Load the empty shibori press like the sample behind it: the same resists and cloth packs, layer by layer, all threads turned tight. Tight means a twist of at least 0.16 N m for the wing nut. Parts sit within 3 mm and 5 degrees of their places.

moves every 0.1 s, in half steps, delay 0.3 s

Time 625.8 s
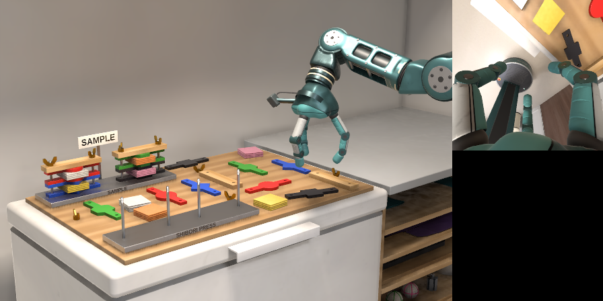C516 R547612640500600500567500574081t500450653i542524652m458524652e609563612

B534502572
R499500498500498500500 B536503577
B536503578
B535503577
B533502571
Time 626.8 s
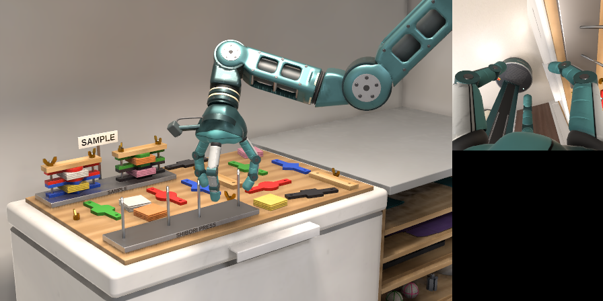C516 R496612588500600500524500597081t500450653i542524652m458524652e565563593

B505501510
R505496505500502500500 B503501496
R503498503 B506500482
B511500469
R495502503 B517500457
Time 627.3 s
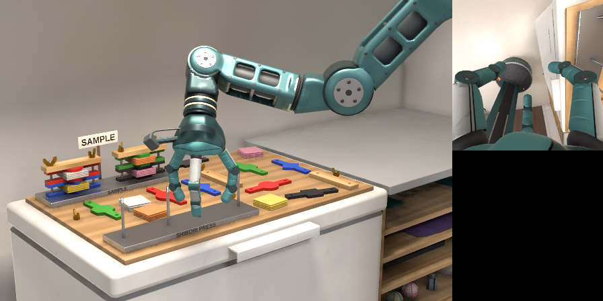C516 R488612572500600500512500599081t500450653i542524652m458524652e556563586

B521500447
B524499436
R499502504 B527499428
B530498422
B531498418
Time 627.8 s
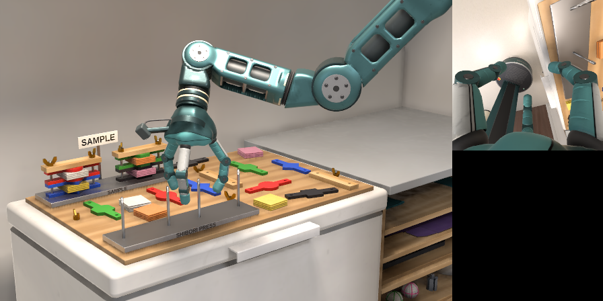C516 R481612593500600500526500597081t500450653i542524652m458524652e549563599

B531498415
B532498416
B531497418
B529498423
R502498500 B526498431
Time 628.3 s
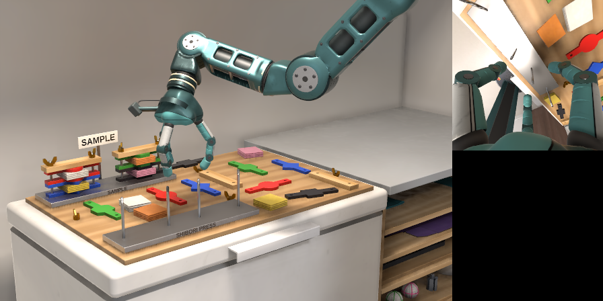C516 R475612632501600500549500587081t500450653i542524652m458524652e543563619

B524498439
B520498448
B515499461
B510499475
R499498496 B506499487
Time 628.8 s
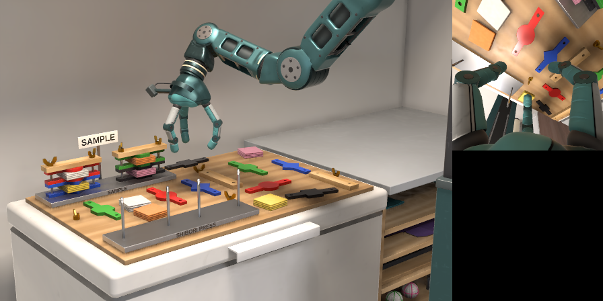C516 R481612677501600500571500570081t500450653i542524652m458524652e542563647

R499498494
hold
hold
hold
hold
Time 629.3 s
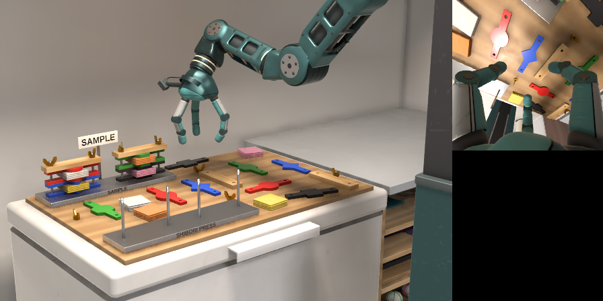C516 R484612688500600500576500565081t500450653i542524652m458524652e542563652

R500502502 B500500500
R502508509
R503518515500502500500
R501546513
R501574506
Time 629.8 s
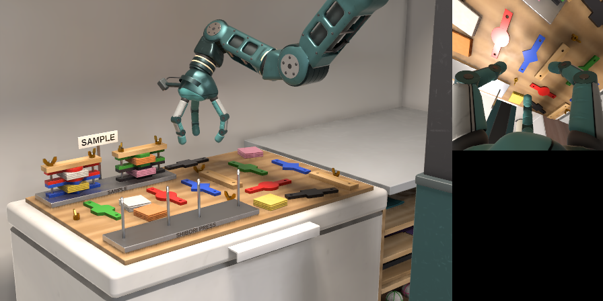C516 R483612687501600500576500565081t500450653i542524652m458524652e542563652

R500590502
R500586500
R500562498501500502500
R500534498
R500514500
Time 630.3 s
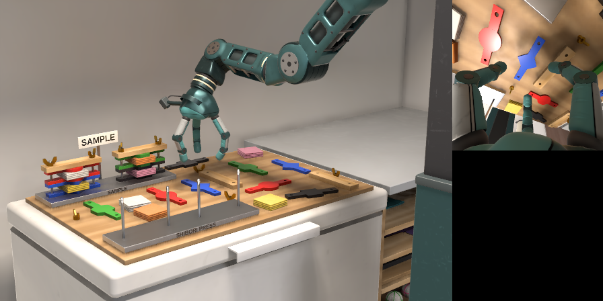C516 R484626689501600499576500565082t500450653i542524652m458524652e542562653

hold
hold
hold
R500502500t500506500i495497500m505497500
R500506500t500511500i491495500m509495500
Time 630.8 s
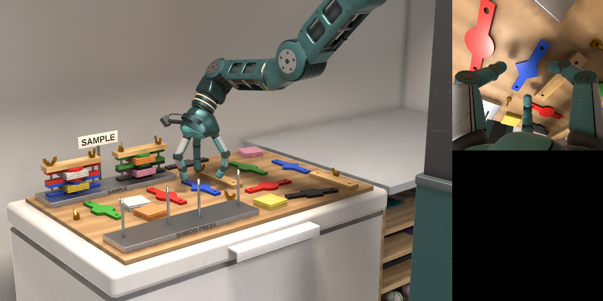C516 R484635689500600500576500565082t500450653i542524652m458524652e541561654

R500510500t500506499i492495499m508495499
R500512500t500501500i499499500m501499500
R498512500t500503500i498499500m502499500
R498512500t500509498i490494498m510494498
R500512500t500502500i498499500m502499500
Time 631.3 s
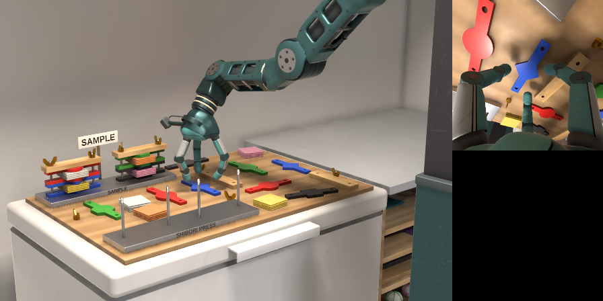C516 R484637689500600500576500565065t500458652i535520652m465520652e541560655

R500512500t500504499i495497499m505497499
R500512500t500498501i504502501m496502501
R500510500
R500510500
R500512500
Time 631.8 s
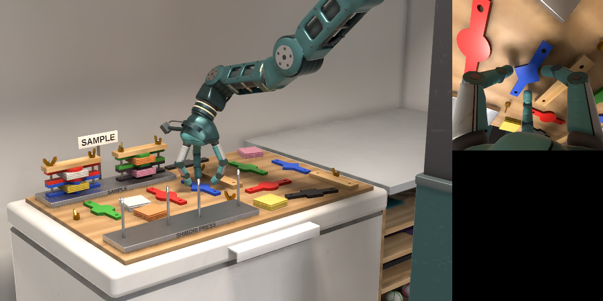C516 R484641689500600500576500565054t500464652i530517652m470517652e539559656

R500510500
hold
hold
hold
Rt500505500i496498500m504498500
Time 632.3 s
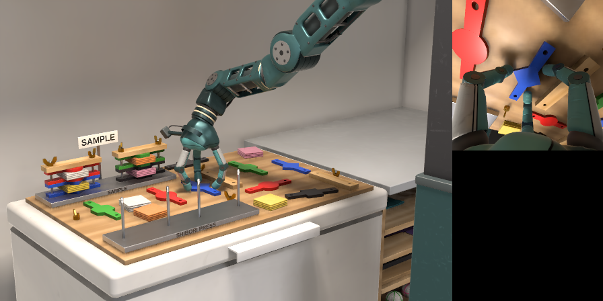C516 R484643689500600500576500565060t500462652i533519652m467519652e538557657

hold
Rt500505500i496498500m504498500
Rt500499500i496498500m504498500
Rt500499500i496498500m504498500
Ri496498500m504498500
Ri496498500m504497500
R500500498i496497500m504497500
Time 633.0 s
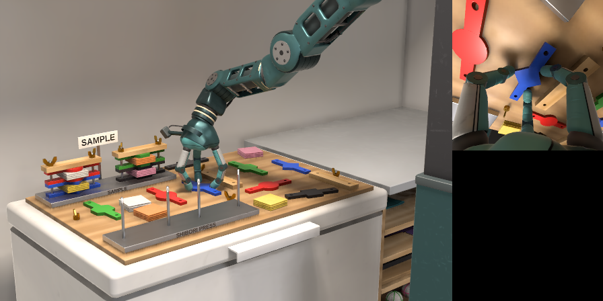C516 R484643689500600500576500565051t500465653i529517652m471517652e538557657

Ri495497500m505497500
Ri495497500m505497500
R498500500i495497500m505497500
Ri494497500m506497500
R498500500i494497499m506496499
Ri494496499m506496499
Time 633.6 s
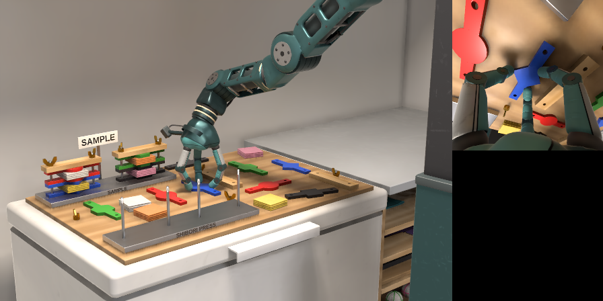C516 R484643689500600500576500564046t500464653i525514653m475515653e539557657

Ri494496499m502499499
Rt500505499i493496497m507496497
Rt500507498i492495496m509495496
hold
Rt500504499i493496497m508495497
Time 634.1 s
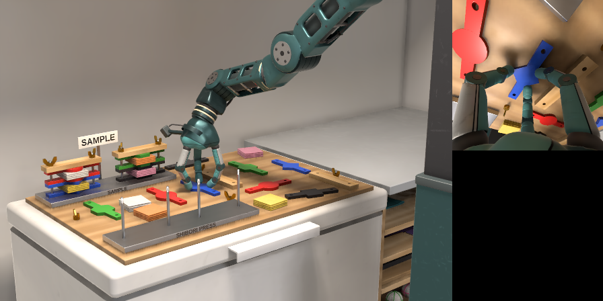C516 R484642690500600500576500564038t500465653i520512653m479512653e538557657

Rt500505499i492495496m509495496
Rt500506498i491495495m510494495
Rt500507498i489494495m511493495
Rt500508498i488493494m512493494
R500502498t500509497i487493493m514492493
hold
Rt500511497i485491492m516491492
hold
Rt500512496i483490491m518490491
Rt500513495i482490490m519489490
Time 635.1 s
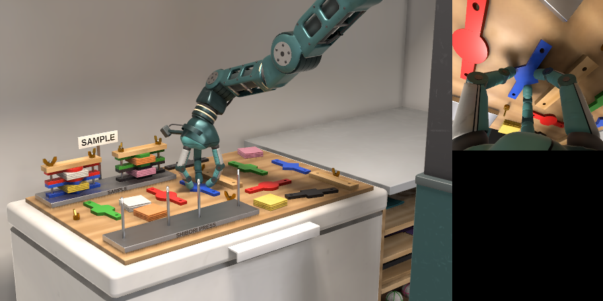C516 R484642689500600500576500565034t500468652i518511652m481511652e539557657

Rt500514495i481489489m520489489
Rt500515494i480488488m521488488
hold
Rt500517494i478487487m523487487
Rt500518493i477487486m524486486
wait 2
R499486498
R497466497500496502500
R489428493501490504500
R482396488503484507500
R471378477505474514500
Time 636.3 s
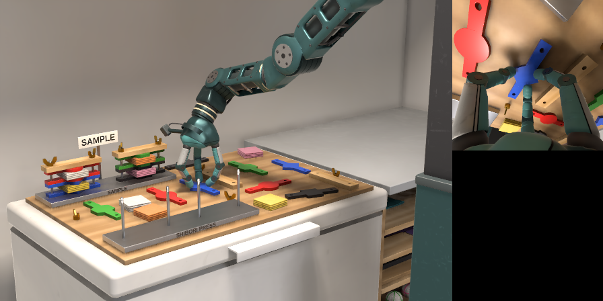C516 R484640689500600500576500565033t500468652i518511652m481511653e539558656

R460378468506464520500
R449404455507452524500
R439434444510442529500
R435460435513438532500
R438476432514436534500
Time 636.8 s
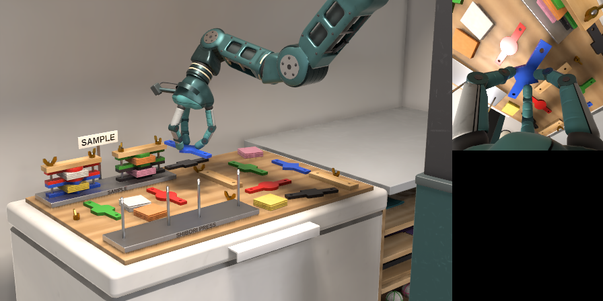C516 R476613683487599503559505580033t500468652i518511652m481511653e542563651

R444484431515436532500
R452486433517436531500
R459490437522438530500
R466496443525440526500
R468500451529444523500
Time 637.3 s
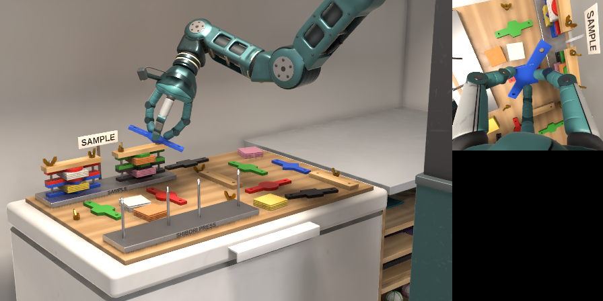C516 R459604665456590499499501600033t500468652i518511652m481511653e536563645

R471502458532446522500
R475506465537448519500
R479510475541450516500
R483512484545450511500
R490514489548448507500
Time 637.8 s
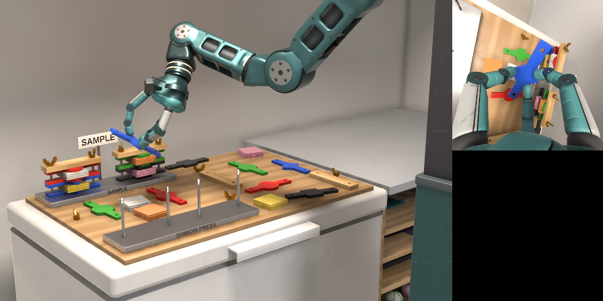C516 R451604653441580495456474586033t500468652i518511652m481511653e534564639

R496516493551448502500
R503516497552446496500
R506512501553446492500
R512512503552446488500
R516508504549448485500
